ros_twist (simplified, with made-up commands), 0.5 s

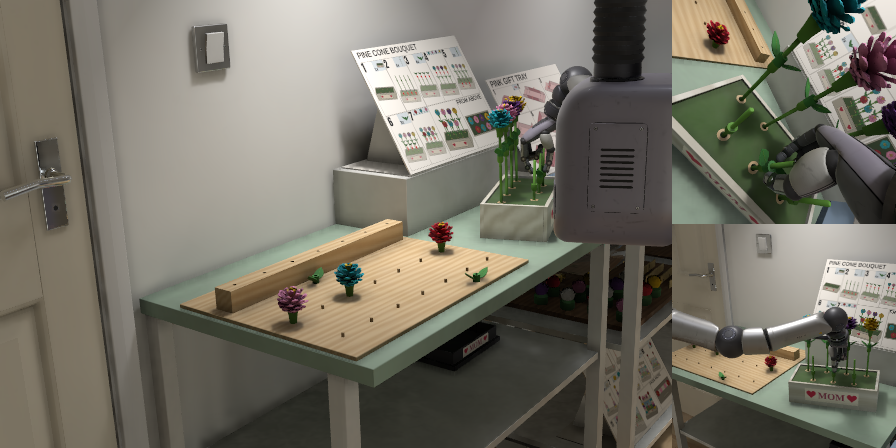R 211 -698 885, -12 0 -99, 99 -5 -12, 9, tips 13 24 104, 13 54 105, 6 36 62, -8 34 55. Base. Camera 40 1216 1311, 31 -91 -27, -95 -31 -5

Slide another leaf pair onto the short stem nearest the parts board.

twist: {linear: {x: -0.018, y: 0.092, z: 0.123}, angular: {x: -0.03, y: 0.03, z: 0.09}}
gripper: {position: 0.006}
thumb: {thumb_x: -0.002, thumb_y: -0.013, thumb_z: 0.005}
index: {index_x: -0.002, index_y: 0.014, index_z: 0.005}
middle: {middle_x: 0.000, middle_y: 0.000, middle_z: 0.000}
ring: {ring_x: 0.000, ring_y: 0.000, ring_z: 0.003}
cmd_vel: {linear: {x: 0.000, y: 0.000}, angular: {z: 0.000}}
